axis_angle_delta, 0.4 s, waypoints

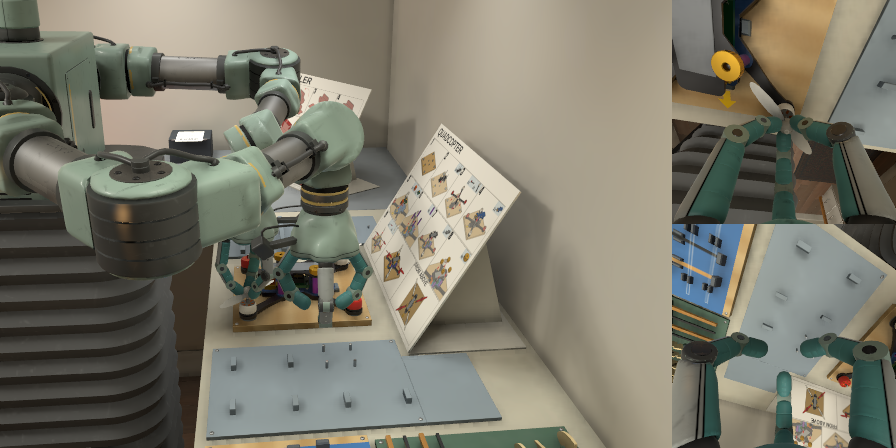R 453 -298 127, 0 0 -100, 6 100 0, 40, tips 0 -28 133, 24 14 133, -24 14 133. L 349 -83 62, -7 -1 -100, 66 -75 -4, 9, tips 0 16 147, 9 -5 146, -9 -6 146. Base. Camera 364 -1097 572, 12 92 -37, 99 -12 2

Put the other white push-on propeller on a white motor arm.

right position: 0.0 0.1 0.0; rotation: -0.35 0.93 -0.10 0.6; thumb: 0.0 0.0 0.0; index: 0.0 0.0 0.0; middle: 0.0 0.0 0.0
left position: 0.0 0.2 0.0; gripper: 0.0; thumb: 0.0 -1.0 -0.5; index: -0.8 0.8 -0.5; middle: 0.8 0.9 -0.6
base: 0.0 0.0 0.0
